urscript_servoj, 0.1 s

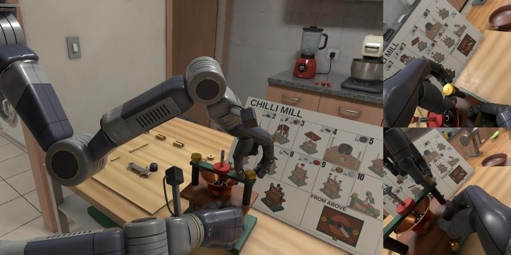R joints 66 -19 -62 99 37 -32 16, 512 -36 987, 44 80 -41, 88 -48 1, 0, tips 19 34 124, 17 55 124, 6 44 73, -10 40 64, -21 40 58. L joints -44 47 19 77 -32 -87 23, 569 -35 1065, 0 -1 -100, -100 -8 0, 29, tips 15 -25 124, 23 -68 125, 6 -69 125, -10 -40 66, -21 -39 59. Torso joints 700. Base. Camera 269 -473 1392, 31 86 -40, 94 -33 3
servoj([1.1511, -0.3335, -1.0822, 1.7272, 0.6436, -0.5655, 0.2824]) # right
rq_move(255) # right
set_thumb([0.019, 0.034, 0.124]) # right
set_index([0.017, 0.055, 0.124]) # right
set_middle([0.006, 0.044, 0.073]) # right
set_ring([-0.010, 0.040, 0.064]) # right
set_little([-0.021, 0.040, 0.058]) # right
servoj([-0.7712, 0.8184, 0.3379, 1.3409, -0.5518, -1.5208, 0.4054]) # left
rq_move(178) # left
set_thumb([0.015, -0.025, 0.124]) # left
set_index([0.023, -0.068, 0.125]) # left
set_middle([0.006, -0.069, 0.125]) # left
set_ring([-0.010, -0.040, 0.066]) # left
set_little([-0.021, -0.039, 0.059]) # left
set_torso([0.700])
set_base([0.000, 0.000, 0.0000])

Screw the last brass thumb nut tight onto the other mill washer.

servoj([1.1603, -0.3285, -1.0928, 1.7080, 0.6300, -0.5666, 0.2863]) # right
rq_move(246) # right
set_thumb([0.015, 0.033, 0.124]) # right
set_index([0.015, 0.060, 0.125]) # right
set_ring([-0.010, 0.041, 0.064]) # right
servoj([-0.7806, 0.8310, 0.3339, 1.3171, -0.6009, -1.5359, 0.4837]) # left
rq_move(179) # left
set_thumb([0.015, -0.024, 0.124]) # left
set_middle([0.006, -0.069, 0.126]) # left
set_base([0.000, 0.000, -0.0001])
